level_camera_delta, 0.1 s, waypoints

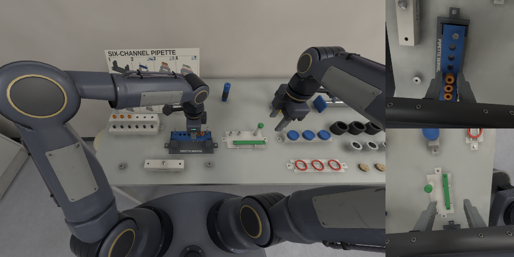R 293 430 328, 0 100 1, 1 1 -100, 50. L 2 517 336, 0 100 0, -1 0 100, 26. Base. Head -6 55. Camera 1407, 0 82 57, 100 0 0

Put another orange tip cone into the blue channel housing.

R500500501 L500500500500500500497 B500500500 E500500
